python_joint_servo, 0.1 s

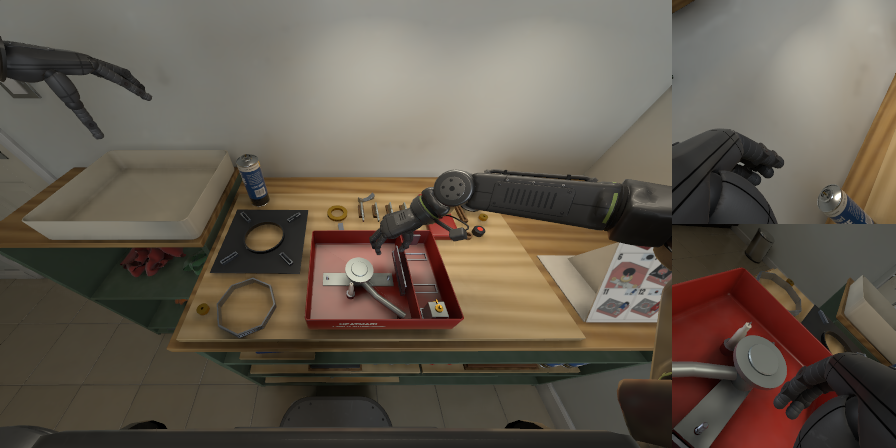R joints 99 53 -112 108 120 -47 -53, 453 -133 115, 0 0 -100, -3 100 0, 43, tips 13 13 104, 20 68 105, 5 68 105, -9 34 55, -18 33 50. L joints 144 76 -119 94 118 -60 -16, 522 361 407, 26 -16 -95, -81 50 -31, 81, tips 13 10 103, 18 -89 104, 3 -90 105, -11 -90 102, -24 -88 86. Torso joints 744. Base. Head 0 48. Camera 132 0 562, 67 0 -74, 0 -100 0
right.servo_j([1.725, 0.919, -1.963, 1.880, 2.097, -0.820, -0.926])
right.gripper.move(0.043)
right.move_thumb(0.013, 0.013, 0.104)
right.move_index(0.020, 0.068, 0.105)
right.move_middle(0.005, 0.068, 0.105)
right.move_ring(-0.009, 0.034, 0.055)
right.move_little(-0.018, 0.033, 0.050)
left.servo_j([2.514, 1.321, -2.075, 1.633, 2.060, -1.041, -0.272])
left.gripper.move(0.081)
left.move_thumb(0.013, 0.010, 0.103)
left.move_index(0.018, -0.089, 0.104)
left.move_middle(0.003, -0.090, 0.105)
left.move_ring(-0.011, -0.090, 0.102)
left.move_little(-0.024, -0.088, 0.086)
torso.move(0.744)
base.move(0.000, 0.000, 0.000)
head.move(-0.001, 0.836)

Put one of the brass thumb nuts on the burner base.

right.servo_j([1.791, 1.053, -2.040, 1.906, 1.921, -0.695, -0.624])
right.gripper.move(0.023)
right.move_thumb(0.014, 0.033, 0.100)
right.move_index(0.019, 0.060, 0.104)
right.move_middle(0.005, 0.060, 0.103)
right.move_ring(-0.009, 0.034, 0.053)
right.move_little(-0.018, 0.033, 0.048)
